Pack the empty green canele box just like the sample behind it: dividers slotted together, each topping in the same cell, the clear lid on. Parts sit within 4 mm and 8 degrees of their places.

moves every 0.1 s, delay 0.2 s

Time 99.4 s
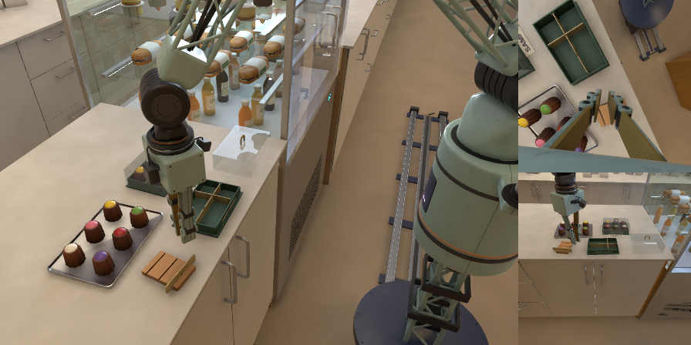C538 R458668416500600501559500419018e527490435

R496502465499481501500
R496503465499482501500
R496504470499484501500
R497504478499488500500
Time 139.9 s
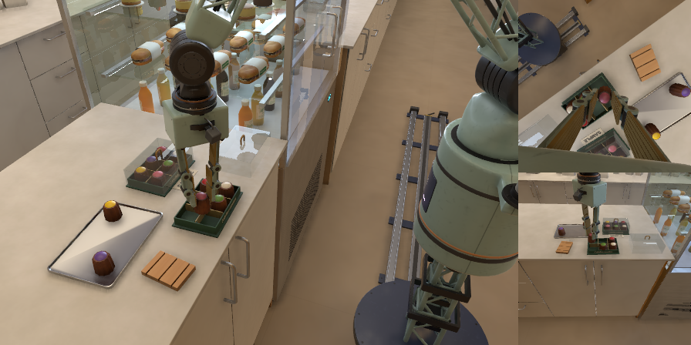C538 R467659438497600500411498455035e536477449

R500500500
hold
R500500500500500499500
hold
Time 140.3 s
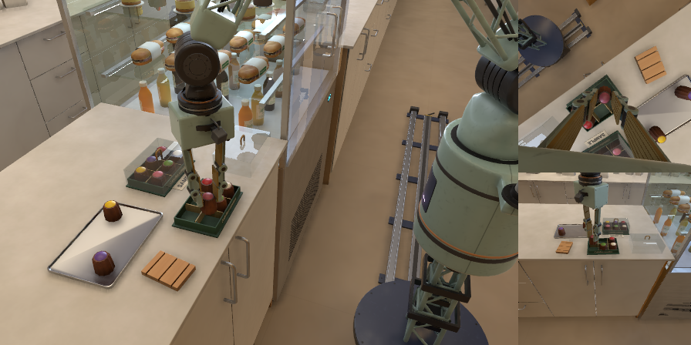C538 R469659439499600500411499455035e536477449

R500501500
R500505500
R499511501
R499521501
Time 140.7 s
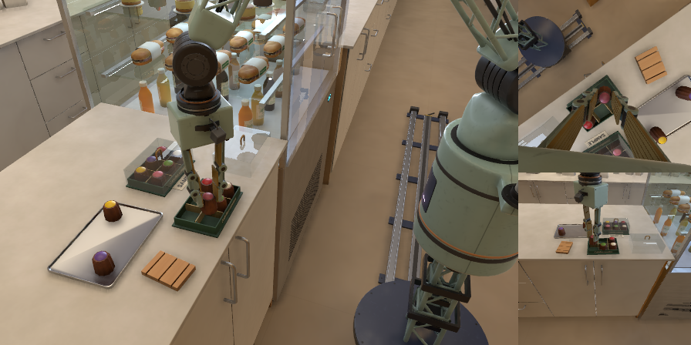C538 R469659439500600500411500455035e536478449

R500527501
R500525500
R500517500
R500509500
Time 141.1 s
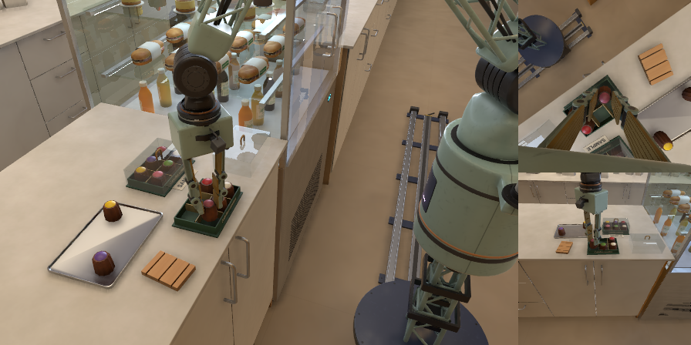C538 R469667439501600500411501455035e531482449

R500506500500500501512
hold
hold
hold
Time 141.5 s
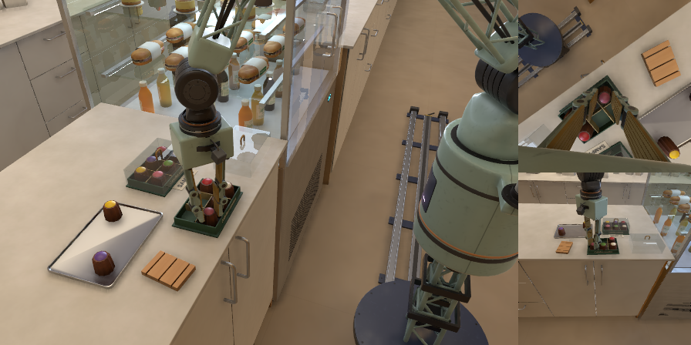C538 R469672439500600500411500455035e528486448

hold
hold
R500491500
R499482499500500500506
R494473496
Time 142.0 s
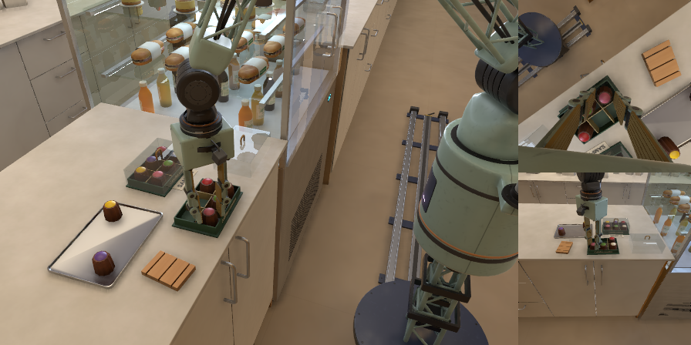C538 R469672439500600500411500455048e528486448

R486471490
R472480482
R461492474
R452501469
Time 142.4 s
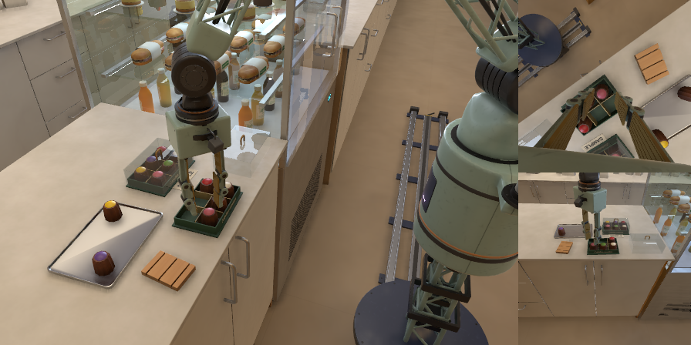C538 R467663437499600500411499455054e533481448

R452502467
R451501468
R451503468
R451503468
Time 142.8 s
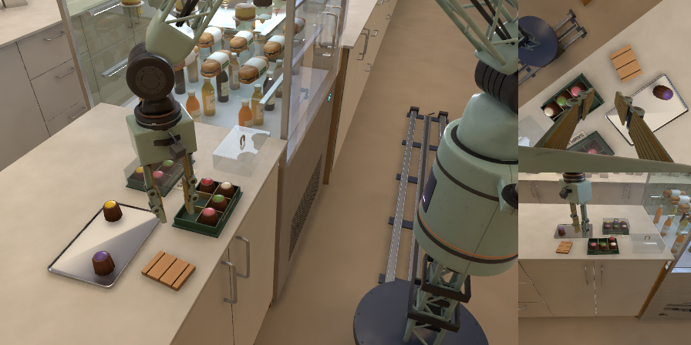C538 R449660426501600500411501455054e526489442

R451502467
R452502467
R454504469
R463507476
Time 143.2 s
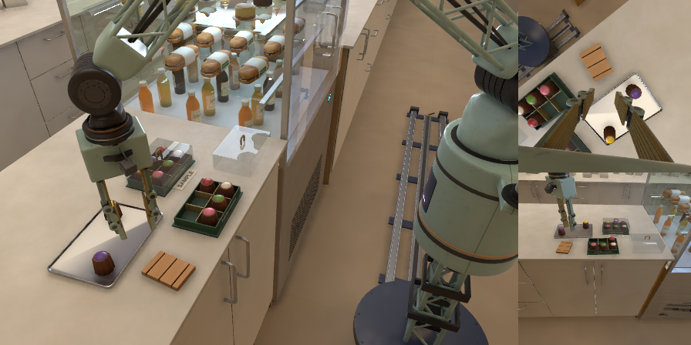C538 R429661414502600501411502455054e517503435

R475509484
R488509492
R495507497
R499504499
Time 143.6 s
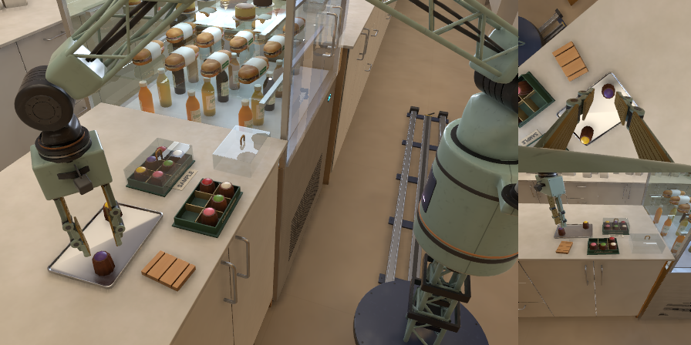C538 R414663404502600501411502455054e509517429

hold
hold
hold
R500504500
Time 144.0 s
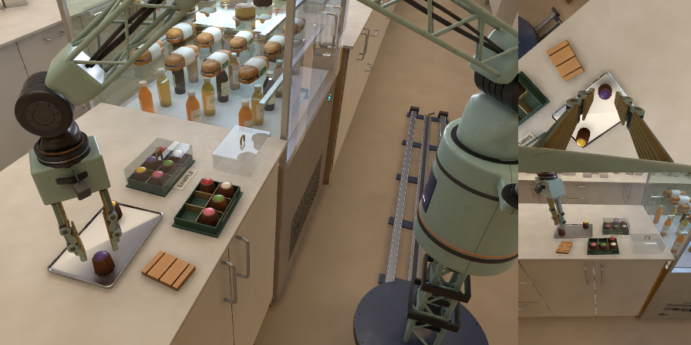C538 R413665403500600500411500455054e509518429

R500510500
R500516500
R500518500
R500513500
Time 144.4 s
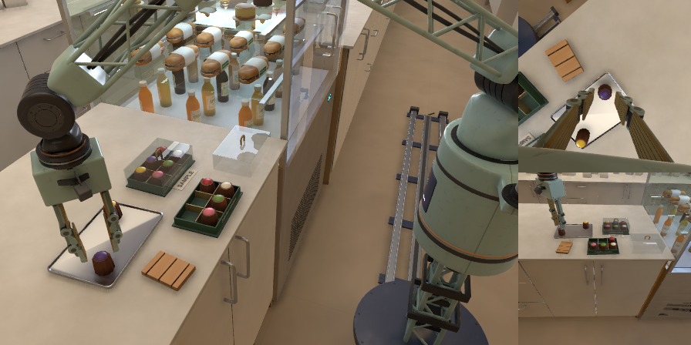C538 R412666403500600500411500455054e509518429

R500507499
hold
R500500500500500500484
hold
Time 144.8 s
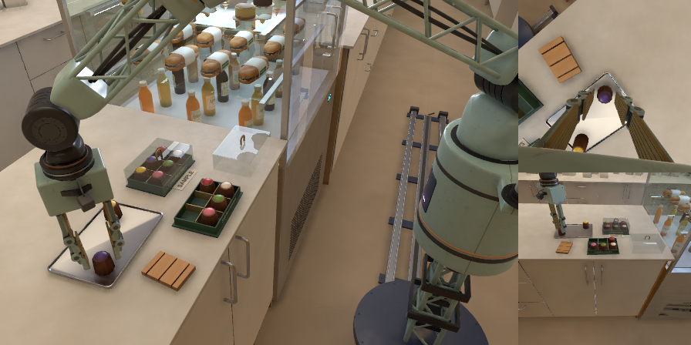C538 R412672403500600500411500455054e507522429

hold
hold
hold
hold
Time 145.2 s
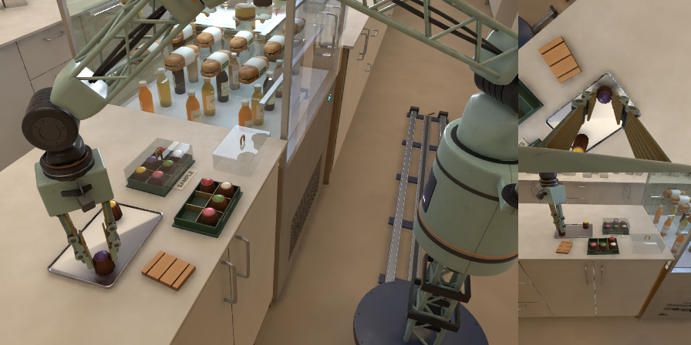C538 R412672403500600500411500455038e507522429

R500500500500500500497
hold
hold
hold
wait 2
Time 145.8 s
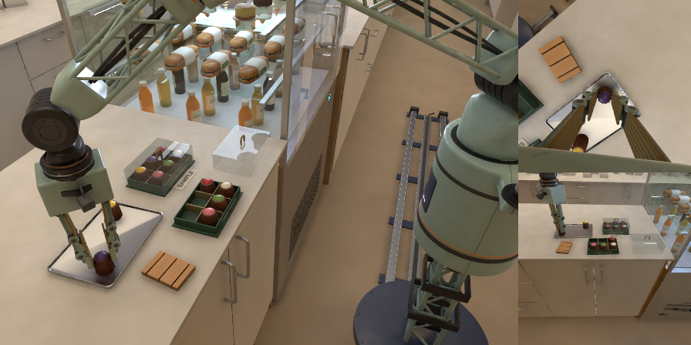C538 R412672403500600500411500455036e507522429

R500492500
R501483500
R503471503
R508467508
R517473520
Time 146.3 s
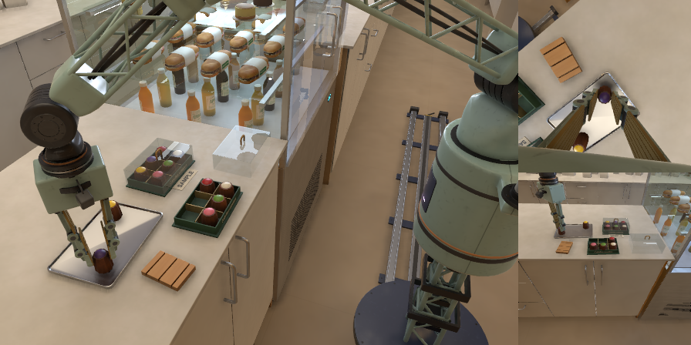C538 R412669403500600500411500455035e508520429

R526483530
R531493537
R534497540
R536499540
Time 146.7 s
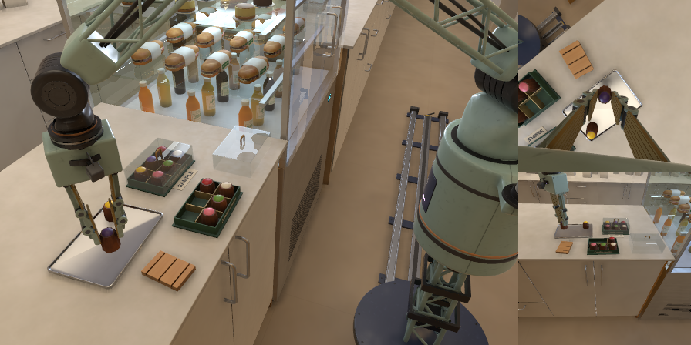C538 R419658410499600500411499455035e514507434

R535499541
R535499541
R535499541
R535499541
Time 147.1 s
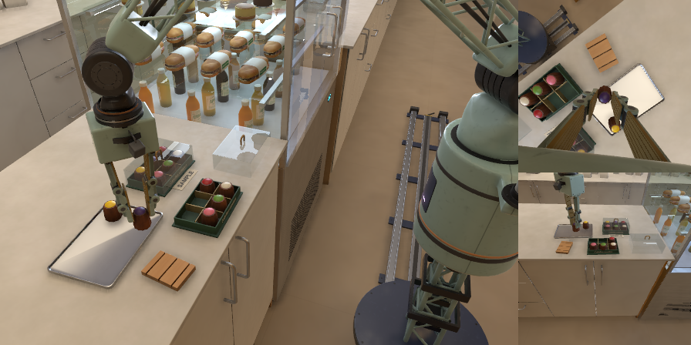C538 R434657426498600499411498455035e522494443

R535499541
R533501539
R531503536
R525504529
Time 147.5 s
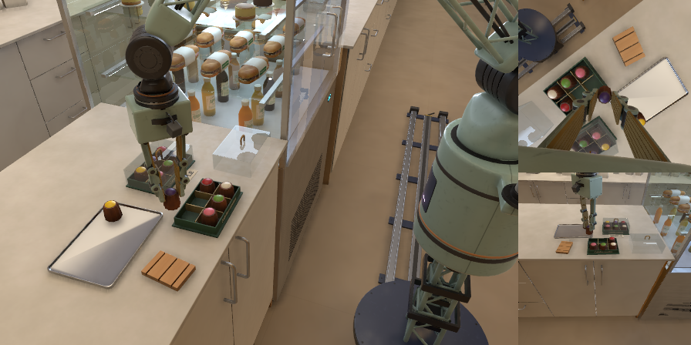C538 R448657443498600499411498455035e528485453

R518504521
R510503511
R504501505
R501500502
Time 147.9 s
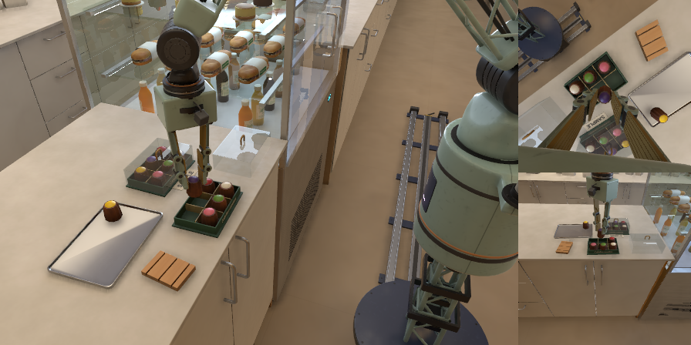C538 R459658455499600499411498455035e532480460

hold
hold
hold
R500505500
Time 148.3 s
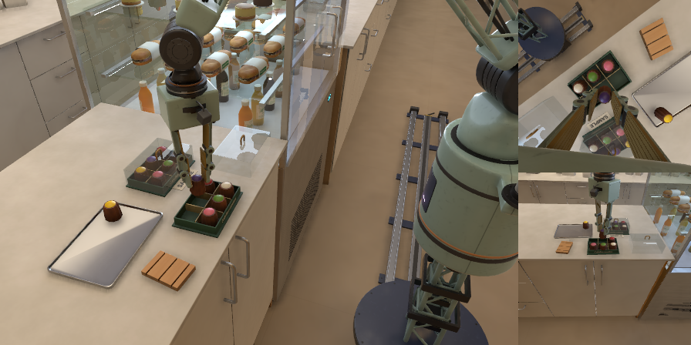C538 R460659457500600500411500455035e532480461

R500512500
R500521500
R501527500
R501525500
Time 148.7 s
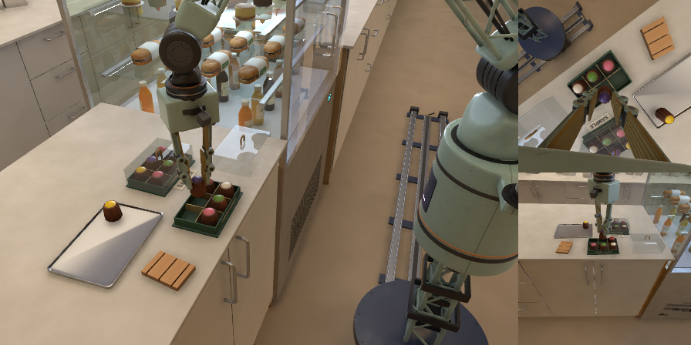C538 R460661457500600500411500455035e531482460

R500518500
R500509500
R500505500500500501512
R500502500
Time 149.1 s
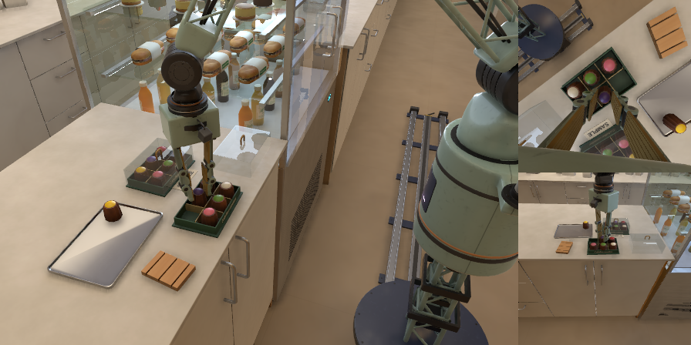C538 R461671457501600500411501455035e525488460

hold
hold
hold
hold
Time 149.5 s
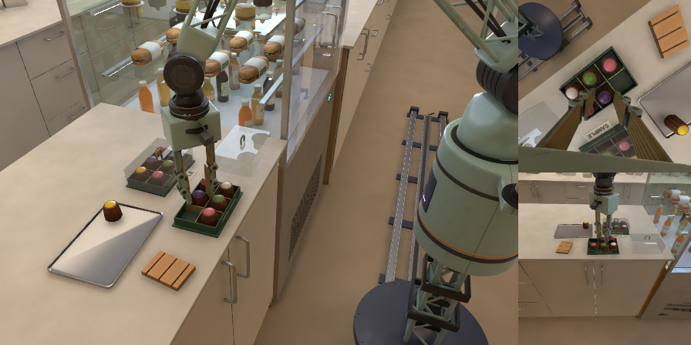C538 R461672457500600500411500455048e525488460

R500491500
R499482500500500500506
R492472498
R483472496
R466481493
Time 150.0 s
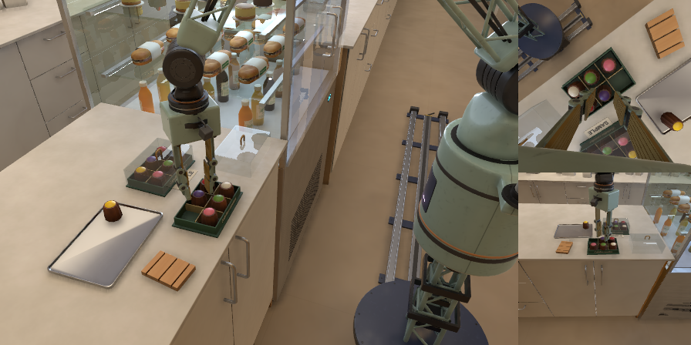C538 R460667456499600500411499455048e527486460

R453492491
R444502489
R443503488
R443502488
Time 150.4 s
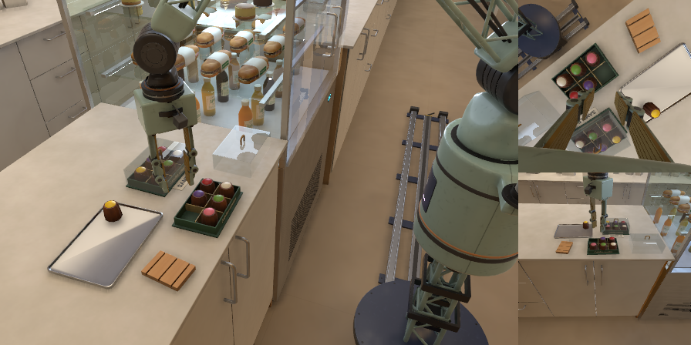C538 R445660454500600500411500455053e526487459

R442503488
R443504488
R446504488
R456507490
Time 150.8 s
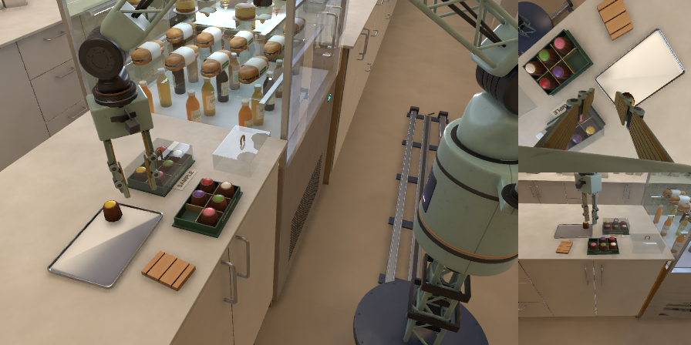C538 R422660449502600500411502455053e515501457

R470510494
R485509497
R495507499
R499504499
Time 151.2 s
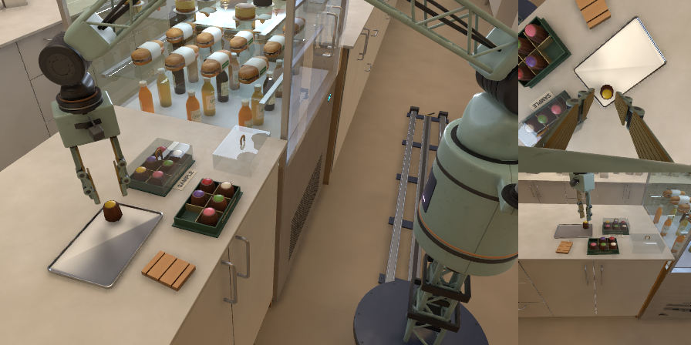C538 R406663446502600500411502455053e505516455

hold
hold
hold
R500504501
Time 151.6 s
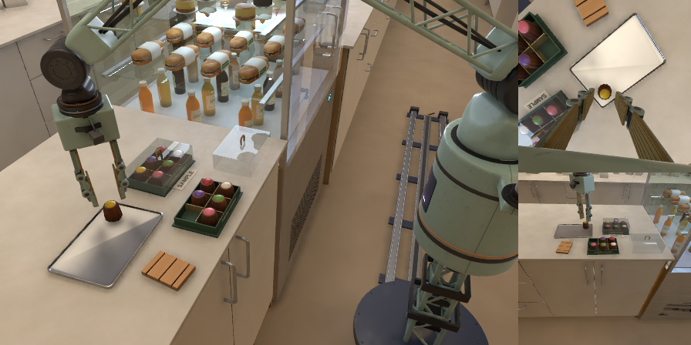C538 R405664446500600500411500455053e505517454

R500510501
R500516500
R500518500
R500514500
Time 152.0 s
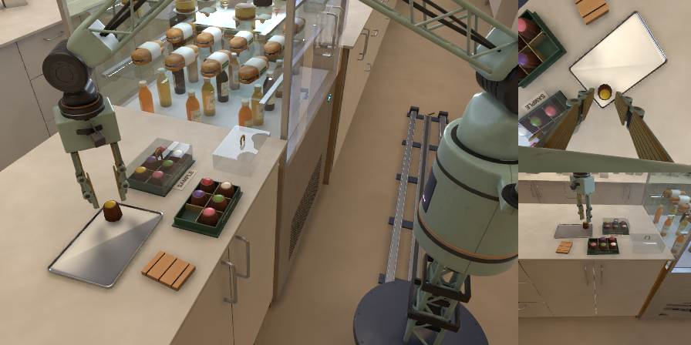C538 R405667446500600500411500455053e505518454

R500508500
hold
hold
R500500500500500500485
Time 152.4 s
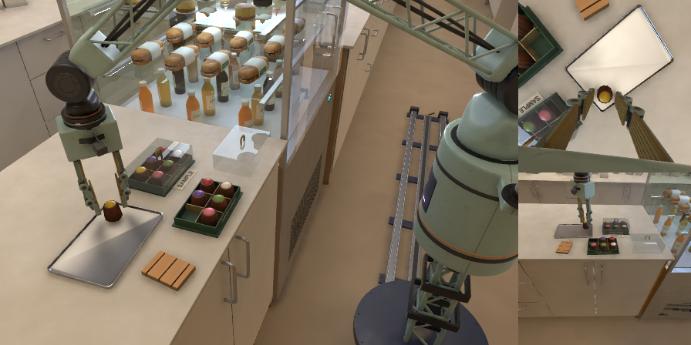C538 R405672446500600500411500455053e503521454

hold
hold
hold
hold
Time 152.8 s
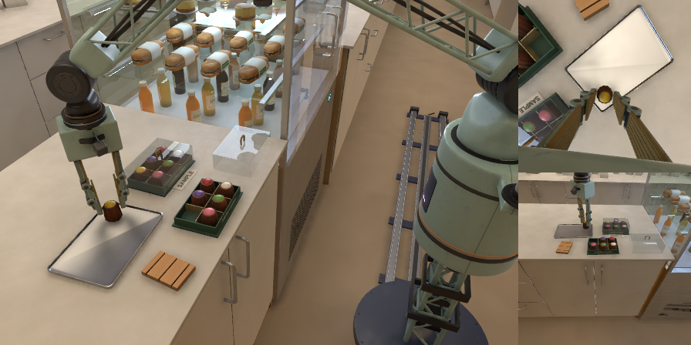C538 R405672446500600500411500455039e503521454

hold
R500500500500500500497
hold
hold
hold
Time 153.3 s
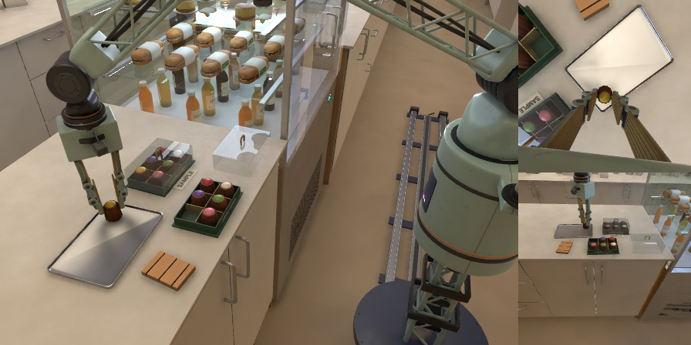C538 R405672446500600500411500455037e503521454

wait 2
R500492500
R501483500
R505471500
R512466499
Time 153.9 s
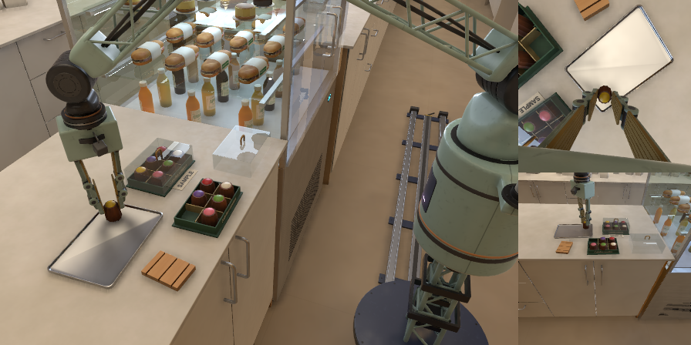C538 R405671446500600500411500455036e503520454

R526472499
R541483499
R549494498
R553496498
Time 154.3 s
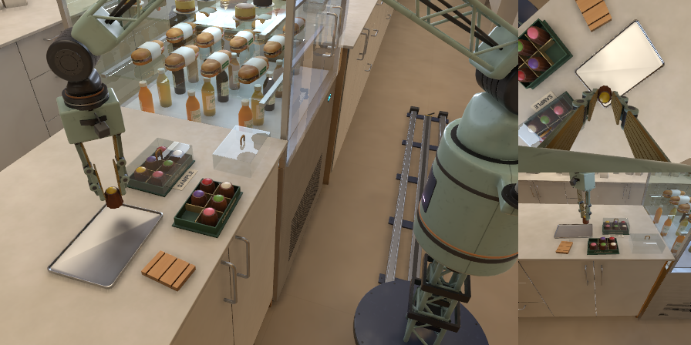C538 R411659446499600500411499455036e510509454

R554497498
R554499498
R553501498
R549502498
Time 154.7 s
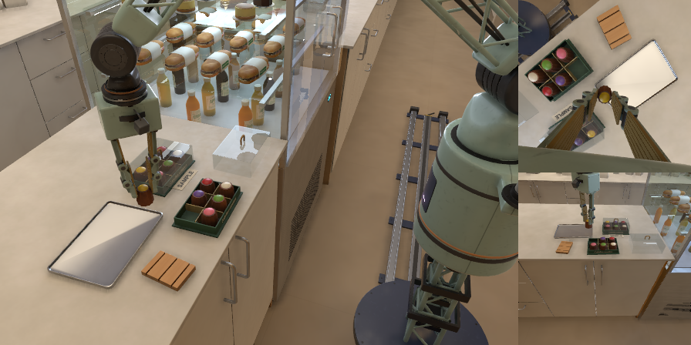C538 R432657445498600500411498455036e521493454

R539503498
R528504499
R515503499
R507502500
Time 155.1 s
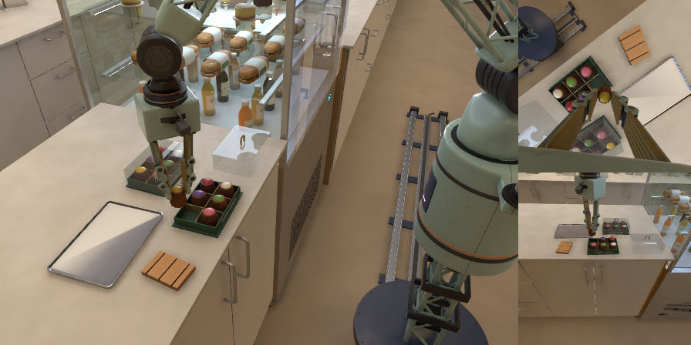C538 R452658444497600500411498455036e530483453

hold
R500501500500500498500
R500500500
hold
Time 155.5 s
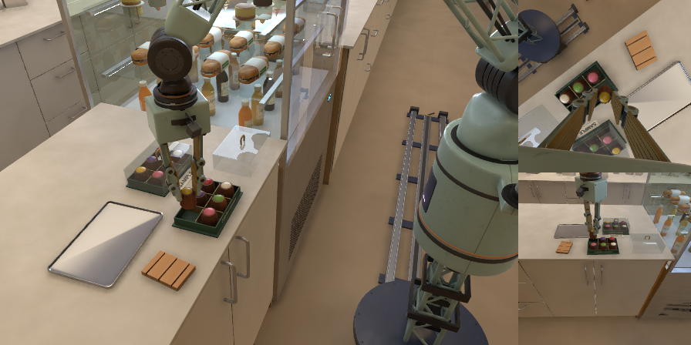C538 R456658443499600500411499455036e531482452

R500501500
R500505500
R500512500
R501520500
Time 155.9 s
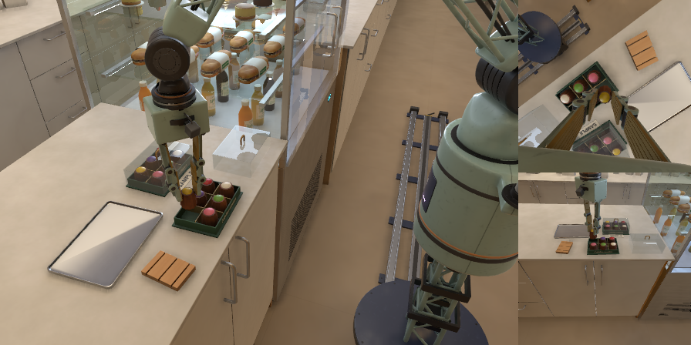C538 R456659443500600500411500455036e530483452

R500527500
R500525500
R500518500
R500509500
